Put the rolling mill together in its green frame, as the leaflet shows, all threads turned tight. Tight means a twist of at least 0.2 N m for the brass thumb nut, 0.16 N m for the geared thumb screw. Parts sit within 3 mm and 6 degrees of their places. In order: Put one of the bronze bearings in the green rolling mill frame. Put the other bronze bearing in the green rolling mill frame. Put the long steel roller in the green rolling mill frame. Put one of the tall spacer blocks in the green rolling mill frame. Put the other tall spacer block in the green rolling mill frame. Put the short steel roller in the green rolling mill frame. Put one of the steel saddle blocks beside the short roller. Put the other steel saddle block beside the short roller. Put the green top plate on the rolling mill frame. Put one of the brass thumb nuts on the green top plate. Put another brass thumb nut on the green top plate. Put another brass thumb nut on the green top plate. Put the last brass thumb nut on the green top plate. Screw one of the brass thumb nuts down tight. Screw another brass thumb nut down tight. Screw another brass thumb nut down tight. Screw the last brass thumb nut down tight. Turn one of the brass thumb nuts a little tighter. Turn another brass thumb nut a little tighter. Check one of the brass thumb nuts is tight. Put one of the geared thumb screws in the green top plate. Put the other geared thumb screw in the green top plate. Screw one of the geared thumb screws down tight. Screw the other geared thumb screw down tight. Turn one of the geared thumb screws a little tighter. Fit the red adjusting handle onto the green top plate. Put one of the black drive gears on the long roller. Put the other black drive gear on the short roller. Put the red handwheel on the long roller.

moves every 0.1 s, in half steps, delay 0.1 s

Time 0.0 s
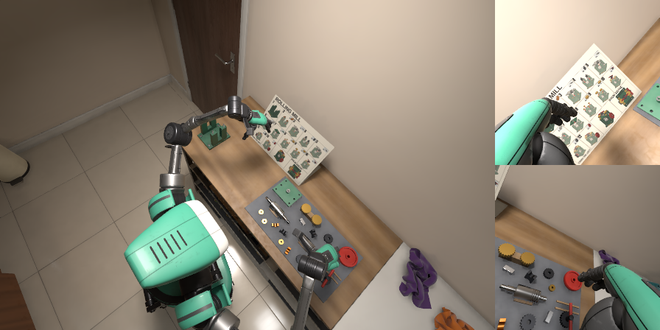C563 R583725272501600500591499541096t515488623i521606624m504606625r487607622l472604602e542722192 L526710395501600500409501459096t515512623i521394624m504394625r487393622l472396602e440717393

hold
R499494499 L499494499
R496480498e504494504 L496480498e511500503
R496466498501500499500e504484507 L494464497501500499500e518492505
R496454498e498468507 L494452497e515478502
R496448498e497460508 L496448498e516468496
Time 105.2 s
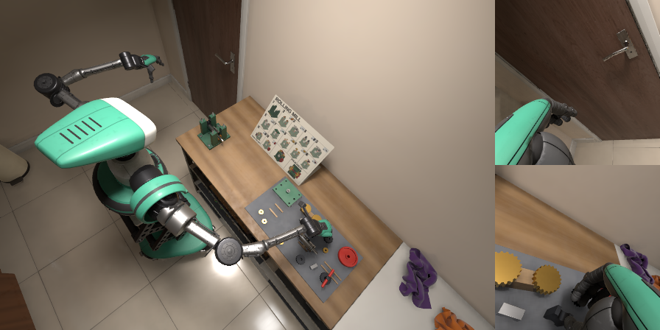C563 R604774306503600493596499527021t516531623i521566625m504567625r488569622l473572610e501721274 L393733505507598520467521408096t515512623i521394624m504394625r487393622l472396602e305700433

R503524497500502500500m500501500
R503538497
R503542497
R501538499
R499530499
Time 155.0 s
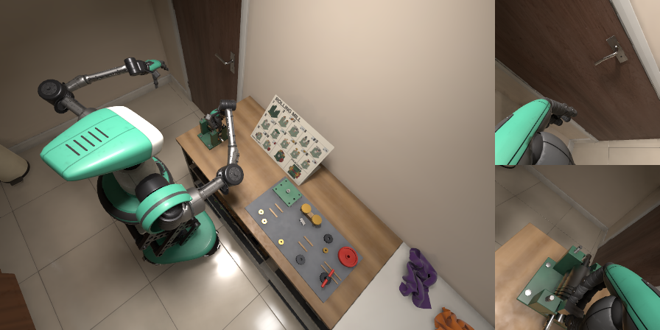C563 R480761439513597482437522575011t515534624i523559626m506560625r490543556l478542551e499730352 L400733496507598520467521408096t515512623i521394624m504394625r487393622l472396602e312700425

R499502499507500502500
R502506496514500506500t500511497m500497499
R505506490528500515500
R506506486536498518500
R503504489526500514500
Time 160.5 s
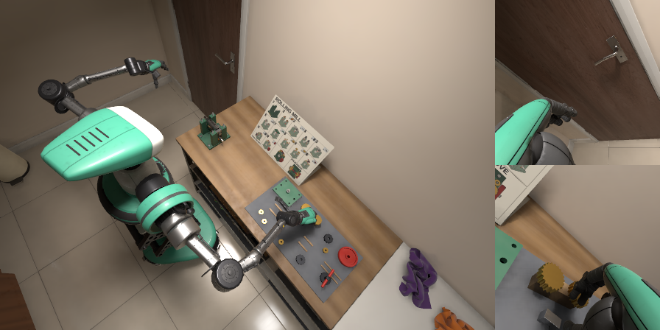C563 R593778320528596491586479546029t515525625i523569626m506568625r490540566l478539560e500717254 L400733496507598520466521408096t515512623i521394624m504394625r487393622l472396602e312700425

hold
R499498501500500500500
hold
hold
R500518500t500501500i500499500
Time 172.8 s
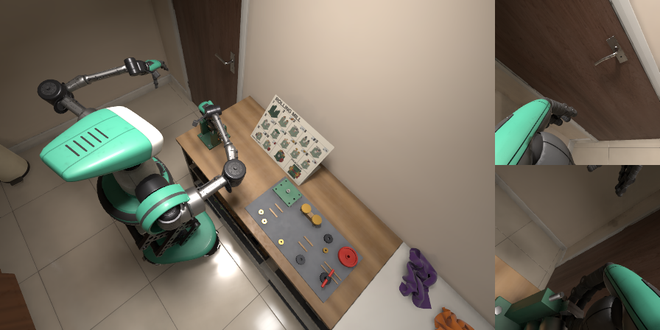C563 R463762457512597523439489578011t514533625i524557625m507559625r490543556l478542551e502720350 L400733496507598520467522408096t515512623i521394624m504394625r487393622l472396602e312700425

hold
R500508500t503509498i499495499m500497499
Rt501503500i500498500m500499500
Rt500499500i500501500m500501500
Rt500498500
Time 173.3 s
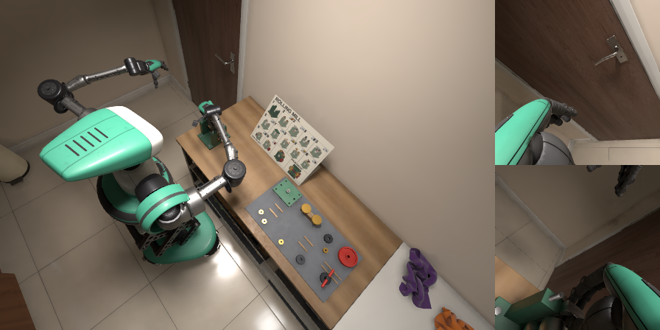C563 R463762457512596523439489578011t514532625i524558626m507560625r490543556l478542551e502720350 L400733496507598520467522408096t515512623i521394624m504394625r487393622l472396602e312700425

Rt500497499i500502499m500502499
Rt501497500i500502499
Rt501493500i500507500m500505500r500499501l500499501
Rt502491501i500508501m500507501r500500503
Rt502490501m500505501r500499504l501498505
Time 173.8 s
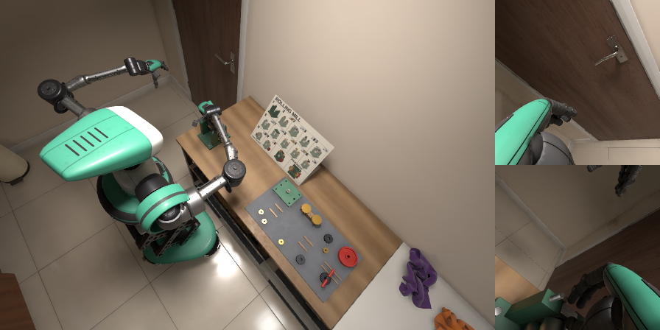C563 R463762457512596523439489578016t513531624i524562625m507563625r490543556l478541551e502720350 L400733496507598520467522408096t515512623i521394624m504394625r487393622l472396602e312700425

Rt503490501i500503500r500499503l501499504
R503502500t503490502r500498506
R504490499t504491502l500500502
R503474497t503492502r500499505
R501460499t501499500r500500502l500500502e504476499
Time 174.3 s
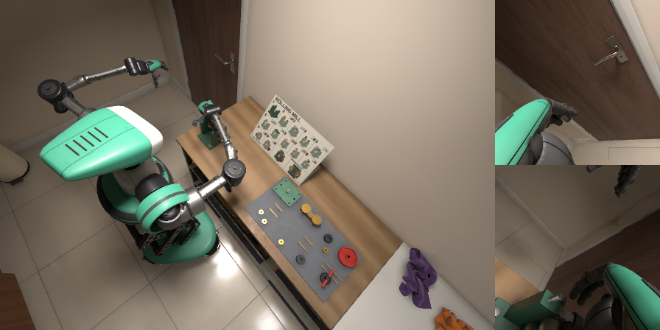C563 R463762458512597523439489578029t515524624i524568625m507568626r490541563l479540556e502719350 L400733496507598520467522408096t515512623i521394624m504394625r487393622l472396602e312700425

R500460500t499504499
R499474499t498506499l500500502
hold
R500498500
Rl501500501
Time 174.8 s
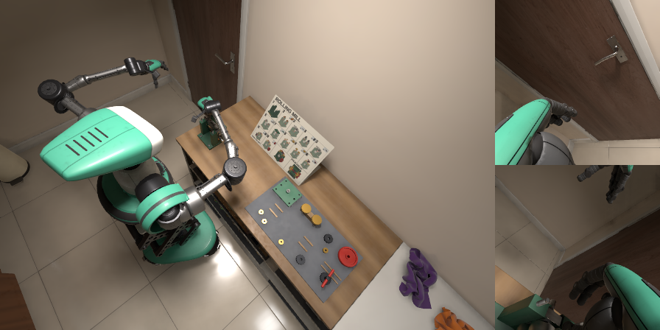C563 R463754457512597523439489578029t515524624i524568625m507568626r490541566l478539558e503715350 L400733496507598520467521408096t515512623i521394624m504394625r487393622l472396602e312700425

hold
Rt500496501i500506501m499503500r500499501
Rt500485502i499515502m499512501r500497512l501498505
Rt500474501i498528501m499525502r498512541l501500525
Rt500471499i497528499m498529501r497540553l497523545
Rt500477497r497565539l491558539
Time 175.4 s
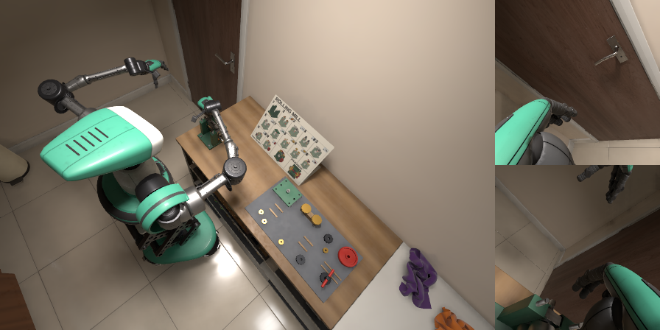C563 R463754457512597523439489578057t515511626i523585628m506581627r490538583l480537568e503715350 L400733496507598520467521408096t515512623i521394624m504394625r487393622l472396602e312700425

Ri499510497m499515497r500547516l492562516
Rr501523501l497537497
Rr500512498l500514494
Rm500501500l500506497
R504498496500502500500t500507501i500493501m500496500r500500499l500496502
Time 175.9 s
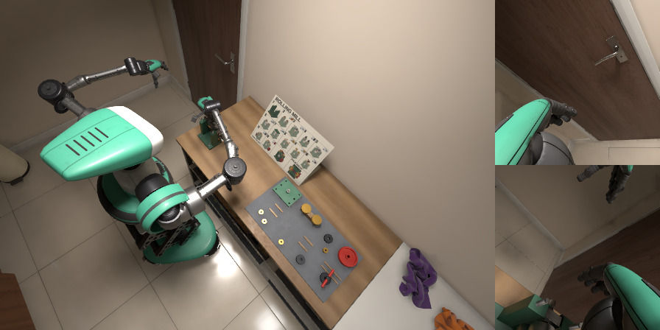C563 R463754457512597523439489578096t515488623i521606624m504606625r488604622l472600605e503716350 L400733496507598520467521408096t515512623i521394624m504394625r487393622l472396602e312700425

R526492481497510500500t500509501i500490501m500490500r500490500l500496502
R549488462496518501500t500508501i500492501m500488500r500489500
R573482443493526504500t500506500i500494500m500494500r500496500l500497501
R587480432490532504500t500502500i500498500m500499500r500497500e542476434
R593478427489536502500t500508501i500495501m500499501
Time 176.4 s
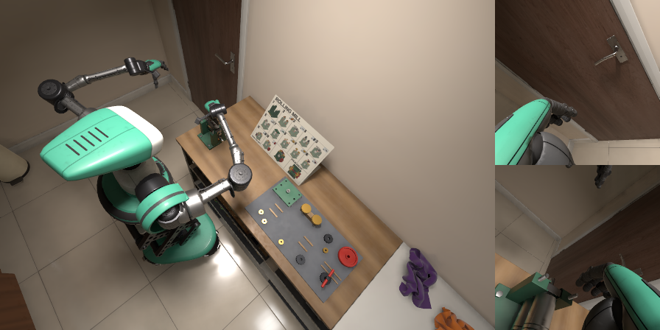C563 R475752448514598517452491587081t515499624i521594625m504595625r488596622l473594608e509714343 L400733496507598520466521408096t515512623i521394624m504394625r487393622l472396602e312700425

R595476426489538502500t500501500i500499500m500498500
R596480424490538504500
R599484424490538504500e524482420
R600488423490536504500i500501500
R600492423490536504500
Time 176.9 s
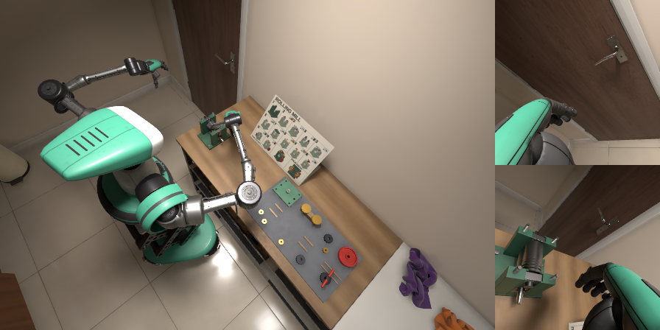C563 R501747428514599504484498599078t515500624i521592625m504593625r488594622l473591609e517709322 L400733496507598520467521408096t515512623i521394624m504394625r487393622l472396602e312700425

R599498422490536507500
R600500423490538507500e505492432
R600500423493538507500
R600500423493536507500
R599504422493536507500
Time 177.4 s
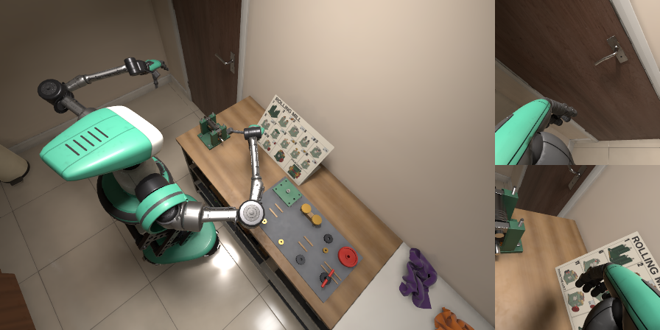C563 R528746406508600494518505598078t515500624i521593625m504593625r488594622l473591609e520707303 L400733496507598520466521408096t515512623i521394624m504394625r487393622l472396602e312700425

R598510423494536508500
R595526426494536508500
R593542427494534508500e494506462
R589556431496532507500
R586564434498532507500
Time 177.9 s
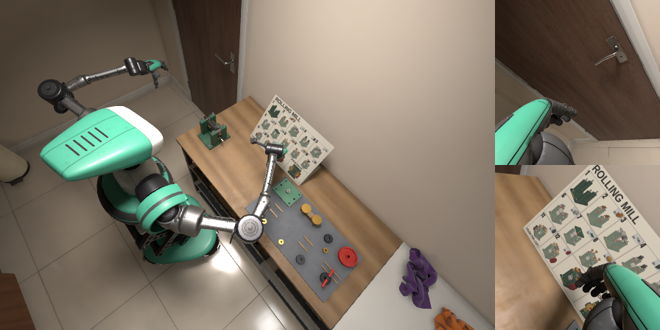C563 R553753386496599488548512587078t515500624i521593625m504593625r488594622l473591609e519709291 L400733496507598520466521408096t515512623i521394624m504394625r487393622l472396602e312700425

R583570437498532507500
R582572435498530507500
R577568439497528506500
R570562443497526506500
R557550455498520504500e500508506
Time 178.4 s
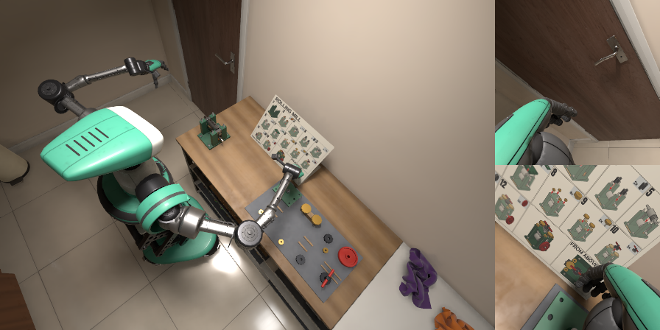C563 R574771369486598489569518570078t515500624i521593625m504593625r488594622l473591609e518715287 L400733496507598520467522408096t515512623i521394624m504394625r487393622l472396602e312700425

R541536468500516503500
R522518482
hold
hold
hold
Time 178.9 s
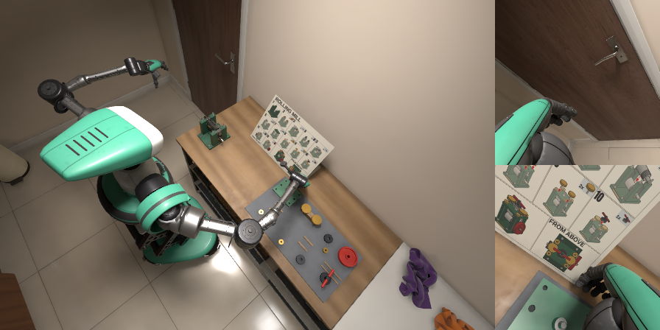C563 R581778363482598490575520563078t515500624i521593625m504593625r488594622l473591609e518716288 L400733496507598520467522408096t515512623i521394624m504394625r487393622l472396602e312700425

hold
hold
R500516500
R501534499
R501542499
R500540500
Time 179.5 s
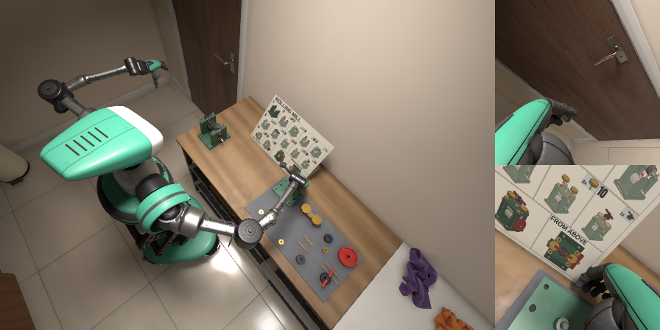C563 R581780363483598490575520563078t515500624i521593625m504593625r488594622l473591609e518718288 L400733496507598520467522408096t515512623i521394624m504394625r487393622l472396602e312700425

R499534501
R499526499
R499512499
hold
hold
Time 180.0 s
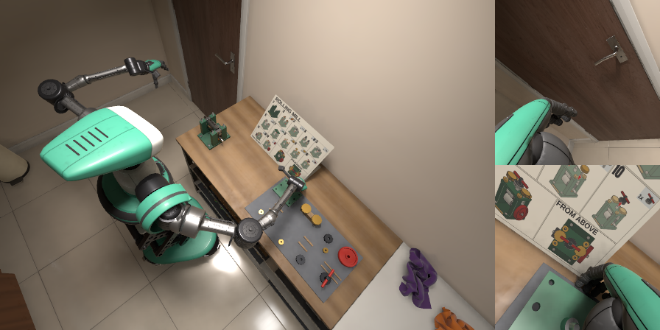C563 R581789363483598490575520563078t515500624i521593625m504593625r488594622l473591609e518721289 L400733496507598520466521408096t515512623i521394624m504394625r487393622l472396602e312700425

hold
Rt500506500i500495500m500495500r500496500l500495501
Rl500495501
Rt500505500i500495500m500495500r500496500l499497500
Rt500505500i500495500m500495500r500496500l499501499
Rt500505500i500495500m500495500r500496500l499503498
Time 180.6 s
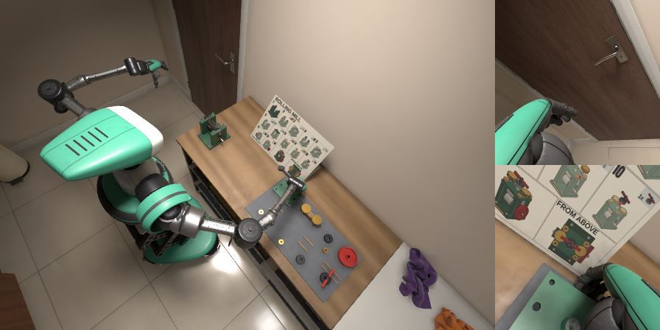C563 R581789363483598490575520563068t515506624i521588625m504589625r488590622l474583611e518721289 L400733496507598520467521408096t515512623i521394624m504394625r487393622l472396602e312700425

Rt500505500i500495500m500495500r500496500l499504498
Rt500505500i499500500m499500500r500496500l499508498
Rt500511500i500495500m500498500r500494500
Rt501523497i500488499m500494499
Rt502533494i500482499m500491499r500496499l500501500
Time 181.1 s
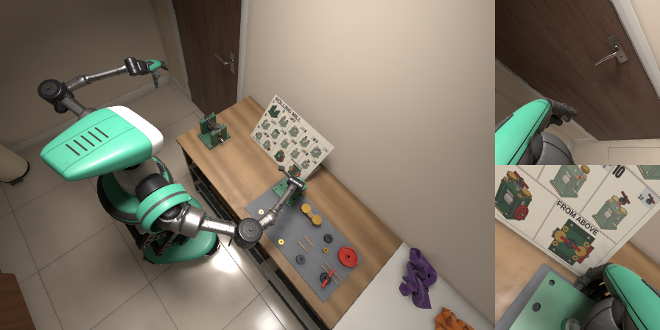C563 R581789363483598490575520563061t515510624i521585625m504586625r488584622l473588610e518721289 L400733496507598520467521408096t515512623i521394624m504394625r487393622l472396602e312700425

Rm500491499
Rt502532493i499481498m500489498r500495499
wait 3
R500484500
R500468500
R497446506
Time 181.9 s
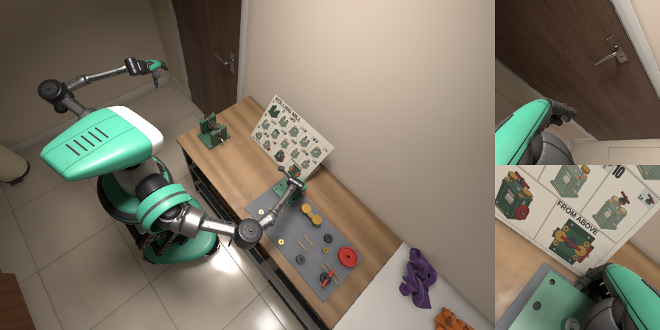C563 R581788363483598490575520564058t516512624i520584626m504585625r487584621l473589609e518720289 L400733496507598520466521408096t515512623i521394624m504394625r487393622l472396602e312700425

R485430514
R462428533
R440442547e503480503
R429458558e504482510
R424466560t500532493e504486513
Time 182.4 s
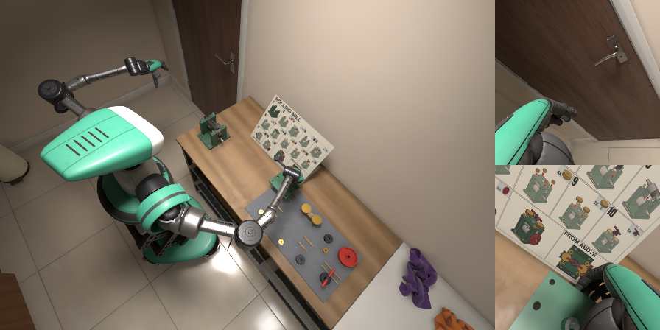C563 R572775370483598490575519563058t516512624i520584626m504585625r487584621l473589609e518716287 L400733496507598520467522408096t515512623i521394624m504394625r487393622l472396602e312700425

R424468560e504488516
R424468560e506490527
R424466560e506490530
R423466558e506490536
R423468558e506490541
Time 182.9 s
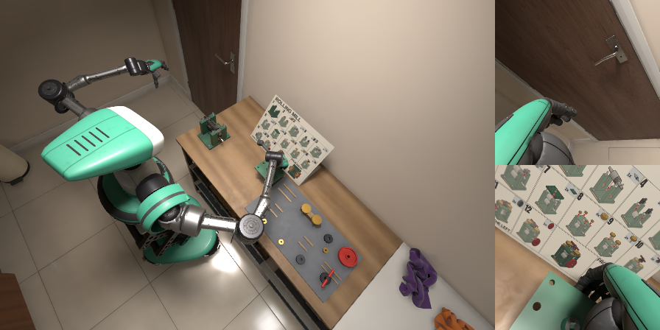C563 R553768386483598490575519563058t515512624i520584626m504585625r487584621l473589609e519713292 L401733496507598520466521408096t515512623i521394624m504394625r487393622l472396602e312700425

R424466560e504488543
R424468560e504488551
R424468560e502488555
R424468557e499488555
R424468557t499532493i500481498e496486558
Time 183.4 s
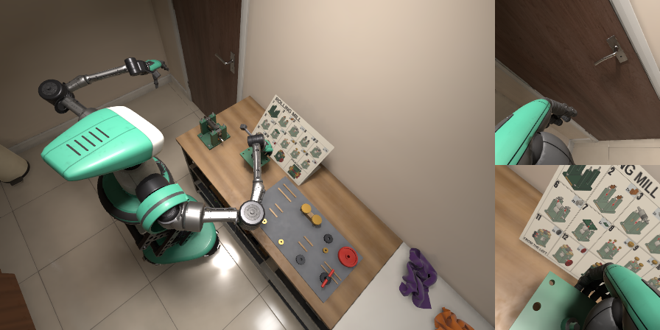C563 R535763400483598490575519563058t515512624i520584626m504585625r487584621l473589609e520711304 L401733496507598520466521408096t515512623i521394624m504394625r487393622l472396602e312700425

R423468558e493484563
R423470558e491484566
R426468558499498501500e488486566
R426468558e483486567
R424470557e479488569
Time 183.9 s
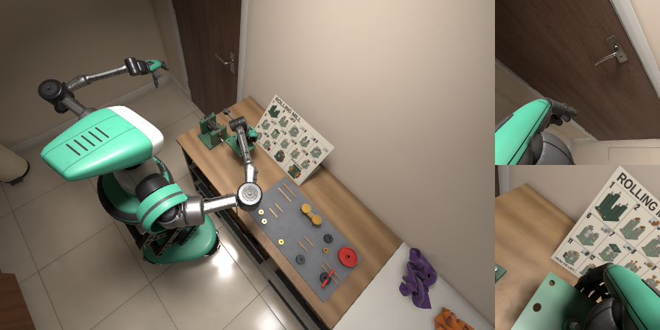C563 R513755418483598490574519564058t514512624i521584626m504585625r487585621l473589609e518708320 L400733496507598520466521408096t515512623i521394624m504394625r487393622l472396602e312700425

R424466557e473484571
R424468557e469484570
R424468557e465484568
R430478557e462486562
R439488554e460492562
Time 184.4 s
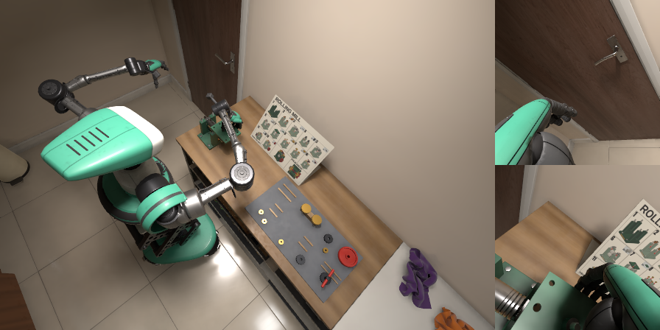C563 R493749433483598490574520564058t514512624i521584626m504585625r487585621l473589609e510704339 L400733496507598520467521408096t515512623i521394624m504394625r487393622l472396602e312700425

R452500545e464498550
R465508533e472502537
R482504516e487502515
Re497502503
hold
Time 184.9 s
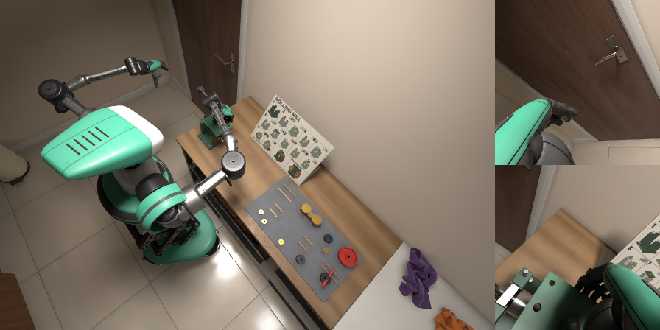C563 R483751443483598490574520564058t514512624i521584626m504585625r487585621l473589609e502704351 L400733497507598520466521408096t515512623i521394624m504394625r487393622l472396602e312700425

hold
hold
Rt502532493r500495500
R497492500
hold
R499490499
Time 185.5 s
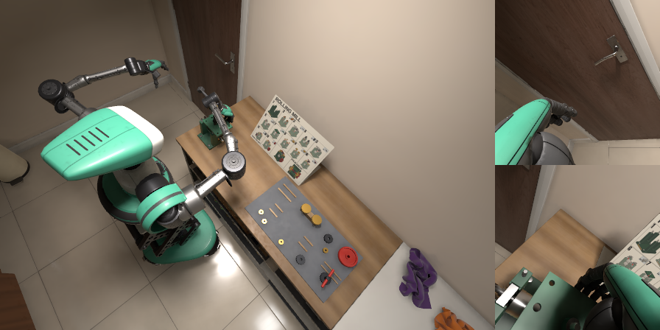C563 R483751443483598490574519564058t514512624i521584626m504585625r487585621l473589609e502704351 L400733496507598520467521408096t515512623i521394624m504394625r487393622l472396602e312700425

hold
hold
hold
R491494505
R482494516
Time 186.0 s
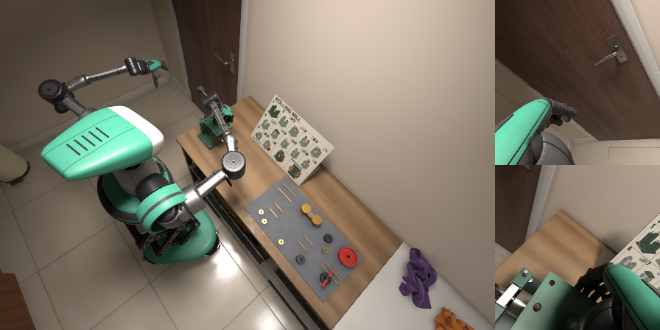C563 R483751443483598490574519564058t514512624i521584626m504585625r487585621l473589609e502704351 L400733496507598520467521408096t515512623i521394624m504394625r487393622l472396602e312700425

R475494523500502503500
R474494527
R475496526
R478498523
R487502512
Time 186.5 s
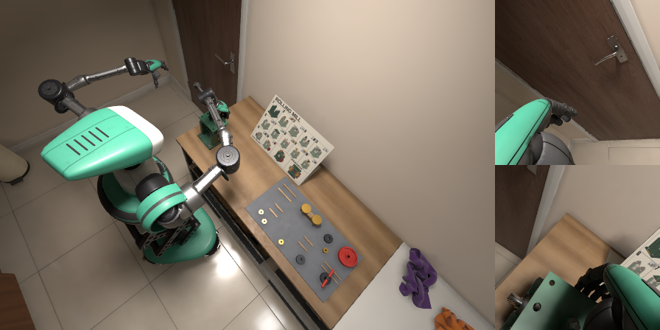C563 R477752450482598490575520563058t514512624i521584626m504585625r487585622l473589609e497705357 L400733496507598520467521408096t515512623i521394624m504394625r487393622l472396602e312700425

R494506503e496498501
R499506499
R500502497
R500502497501500501500
R499500499
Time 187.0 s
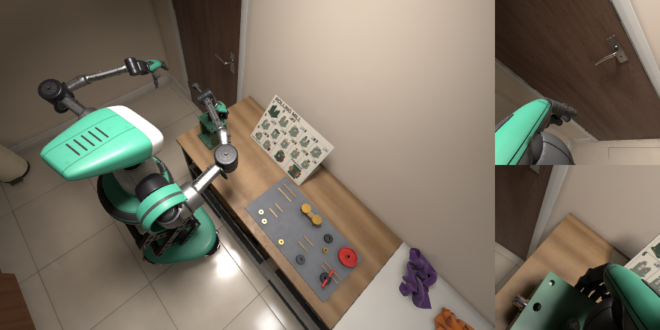C563 R476755451482598491575520563058t515512624i521584626m504585625r487585622l473589609e495705359 L400733496507598520466521408096t515512623i521394624m504394625r487393622l472396602e312700425

R499500499
R499500499
hold
hold
hold
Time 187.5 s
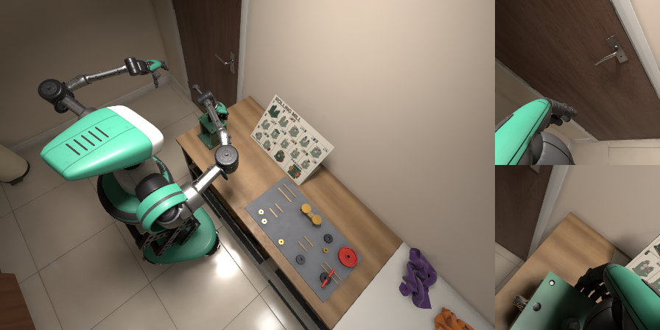C563 R476756451482598491575519564058t515512624i521584626m504585625r487585622l473589609e495706358 L400733496507598520466521408096t515512623i521394624m504394625r487393622l472396602e312700425

hold
hold
R500492497
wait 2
R500498497
R500504497
R500508497
R499508499
R499508499
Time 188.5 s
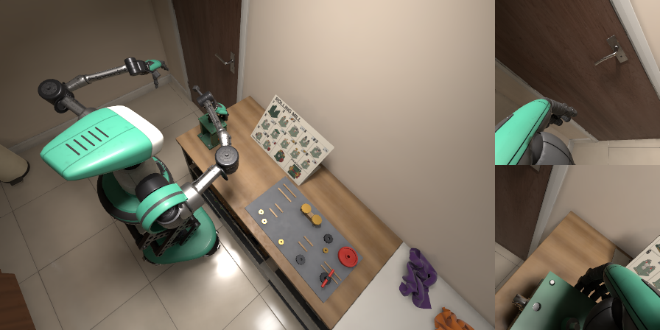C563 R476758451482598491575519564058t515512624i521584626m504585625r487585622l473589609e496707358 L400733496507598520466521408096t515512623i521394624m504394625r487393622l472396602e312700425

R499506499
R499504499
R500500497
R500498497t500532493
hold
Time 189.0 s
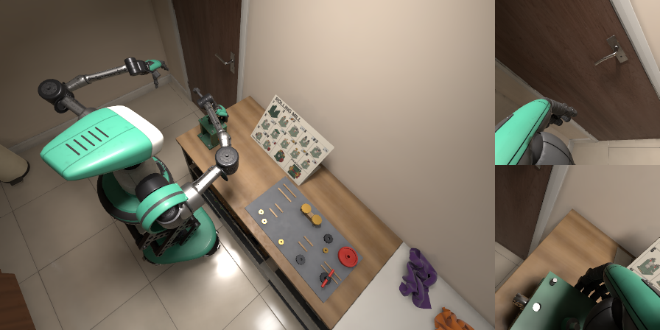C563 R476761451482598492575519564058t515512624i521584626m504585625r487585622l473589609e495709358 L400733496507598520466521408096t515512623i521394624m504394625r487393622l472396602e312700425

hold
R499504499500500500500t500516498i500490499m501494499r500498500
Rt501500500i500499500m500499500r500499500
Rt500499500i500501500m500501500r500501500l500501500
R499502499t500499500i500502500m500502500r500502500l500502499
Rt500499500i500502500m500502500r500503500l500503499
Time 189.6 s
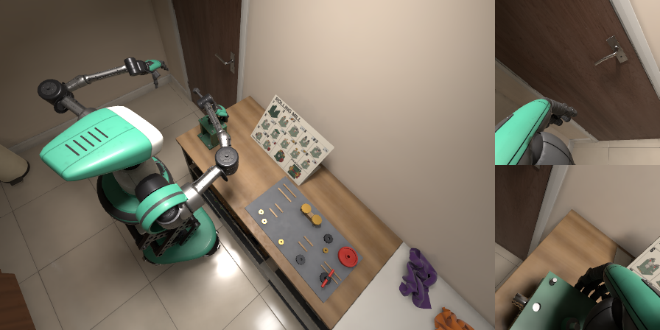C563 R476761451482598492575519564061t515510624i521586625m504586625r487585621l472589609e495709358 L400733496507598520467522408096t515512623i521394624m504394625r487393622l472396602e312700425

Rt500498500i500503500m500503500r500503500
Rt500490500i500508500m500508500r500508500l499509497
Rt500491500r500506500
Rt500495500i500504500m500504500r500503500l500504498
Ri500499500m500499500l500501500
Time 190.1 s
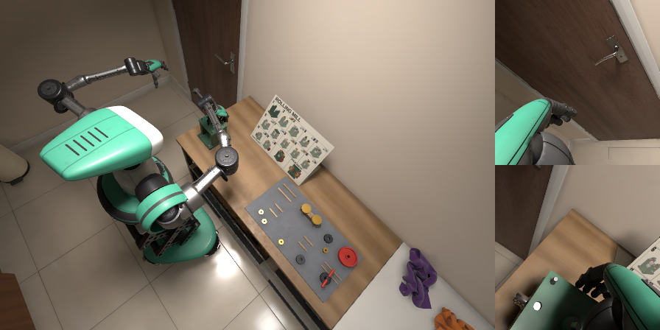C563 R475762451482598492575519564077t515502625i521594626m504594625r487593622l472595607e495709358 L400733496507598520467521408096t515512623i521394624m504394625r487393622l472396602e312700425

Ri500497500m500497500l500499500
Rm500498500l500499500
R500484500
R500460500l500498501
R510442488499502499500
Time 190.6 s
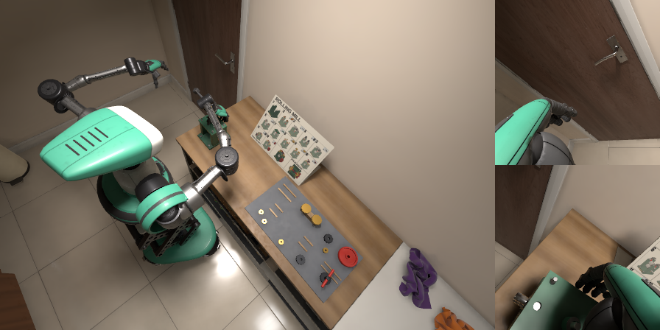C563 R476761451482598492575519564076t515501624i521592626m504592625r487593622l473594607e495709358 L400733496507598520467521408096t515512623i521394624m504394625r487393622l472396602e312700425

R530438464499504499500e528464468
R552448438501506499500l500501500
R571466418501506499500
R580478407500508497500
R583482404500510497500e557490403
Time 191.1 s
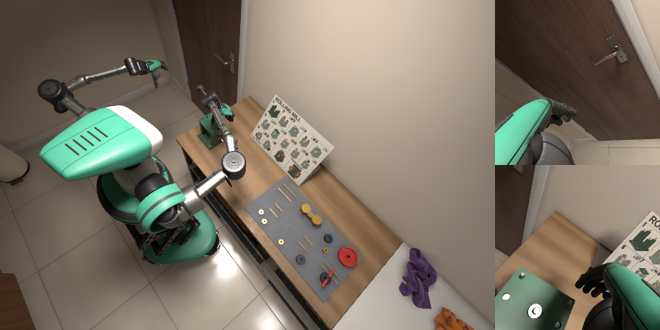C563 R485748439483598493577517561076t515501624i521592626m504592625r487593622l472593608e505703347 L400733496507598520466521408096t515512623i521394624m504394625r487393622l472396602e312700425

R583484404500510497500e549490400
R583484404500508497500e541494397
R583482404499508496500
R581484402499508496500
R581488402500510497500
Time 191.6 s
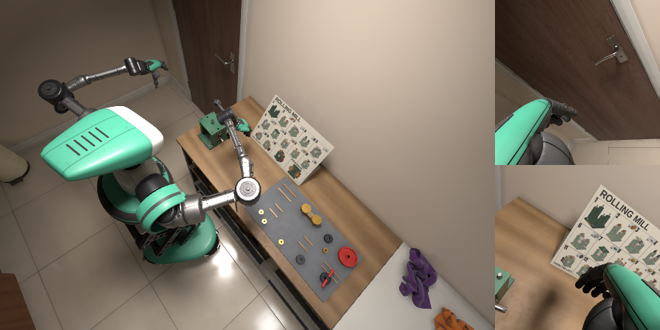C563 R507743414486599496583514554076t515501624i521592626m504592625r487593622l472593608e517701320 L400733496507598520467521408096t515512623i521394624m504394625r487393622l472396602e312700425

R583492404500510497500
R583494404500508497500e499506400
R581498405499508499500e492504403
R581500405500510497500e486506412
R581500405499510496500e481508412
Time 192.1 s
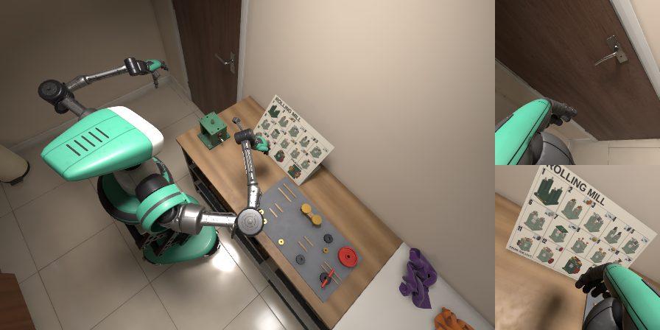C563 R529741388488599498587511547076t515501624i521592626m504592625r487593622l472593608e519703293 L400733496507598520466521408096t515512623i521394624m504394625r487393622l472396602e312700425

R580500404499510496500
R581498405500510497500
R583502404500508497500
R581500405500508494500
R581502405500510494500
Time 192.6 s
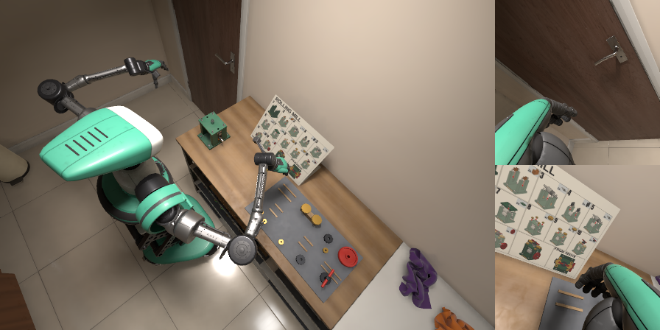C563 R551741363491600499591509540076t515501624i521592626m504592625r487593622l472593608e512706272 L400733496507598520466521408096t515512623i521394624m504394625r487393622l472396602e312700425

R581508405500510497500
R580520407500510497500
R577532409500510494500
R575546414500508494500
R572558416499508496500
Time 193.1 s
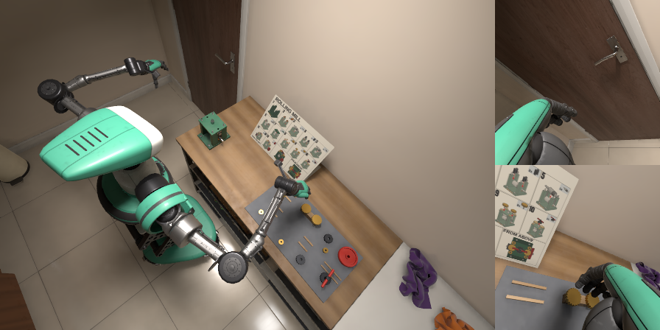C563 R573745338495600500595505531076t515501624i521592626m504592625r487593622l472593608e505709260 L400733496507598520466521408096t515512623i521394624m504394625r487393622l472396602e312700425

R569564419500508497500
R568566420500508497500
R568566420500508494500
R568568420500508494500
R568568420500508497500
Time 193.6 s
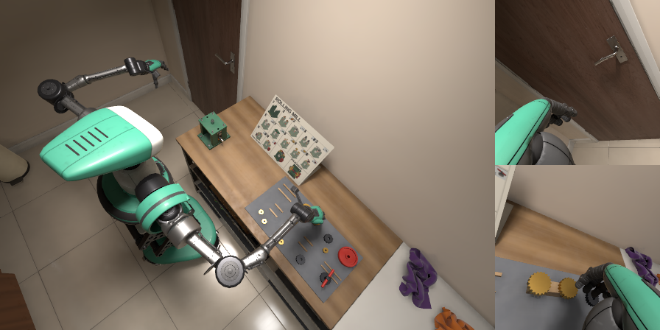C563 R592762316497600500597503525076t515501624i521592626m504592625r487593622l472593608e503711257 L400733496507598520467522408096t515512623i521394624m504394625r487393622l472396602e312700425

R568566423500508497500
R560560433500508494500e519510523
R550550442500508494500e522506526
R535530462
R516514485
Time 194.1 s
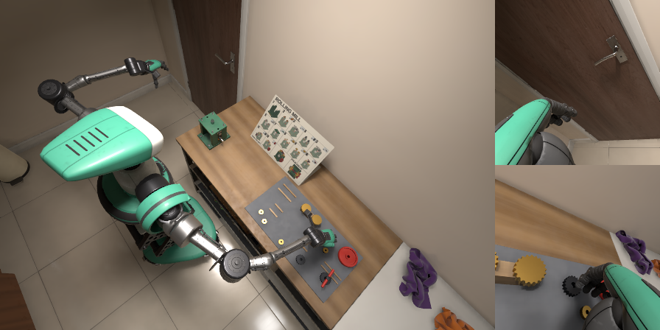C563 R608778296500600500598500518076t515501624i521592626m504592625r487593622l472593608e507714262 L400733496507598520466521408096t515512623i521394624m504394625r487393622l472396602e312700425

hold
R500498503
hold
hold
hold
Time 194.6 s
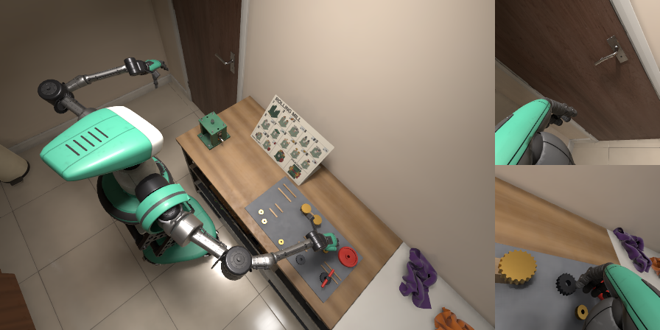C563 R610780294501600500598499517076t515501624i521592626m504592625r487593622l472593608e508714264 L400733496507598520467522408096t515512623i521394624m504394625r487393622l472396602e312700425

R503502503
R501502504
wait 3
Ri500501500
Rt500498500i501504500m500501500r500495500
Rt500493500i502508500m501506501r501476494l501486503
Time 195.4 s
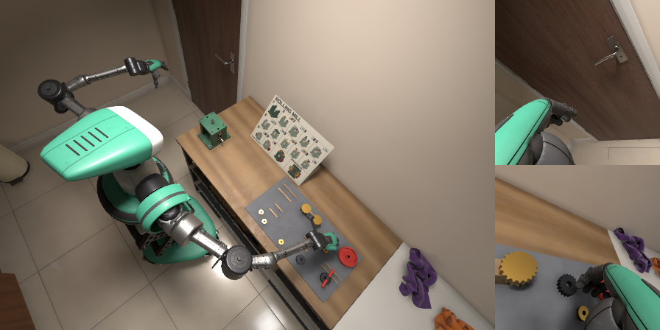C563 R610780295501600500598499517076t515501624i521592626m504592625r487593622l472593608e508714264 L400733496507598520466521408096t515512623i521394624m504394625r487393622l472396602e312700425

Rt500489499i502510499m502511500r502454474l504462496
Rt500489499i502509499m502512500r502457455l507446471
Ri501506499r504475457l505463453
Rl502488461
Rl499501480
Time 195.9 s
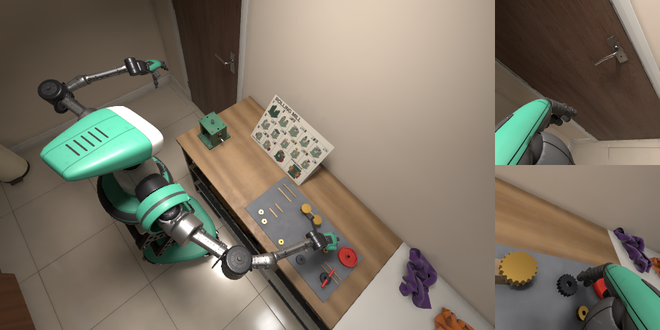C563 R610780295501600500598499517096t515488623i523606624m506606626r490541574l479537572e508714264 L400733496507598520467521408096t515512623i521394624m504394625r487393622l472396602e312700425

Rr500500494l501500495
Rl501500497 B500498500
B500489501
B500478501
B499470502
